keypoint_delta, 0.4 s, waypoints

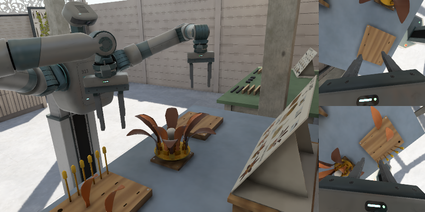R -168 317 707, 1 100 0, -99 1 -10, 54. L 193 332 1188, 0 100 0, -100 0 7, 73. Base. Camera 578, -2 34 94, 100 5 0

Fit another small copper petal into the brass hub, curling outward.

R446533419477500545522499453 L500500501501501500501500500 B500500500
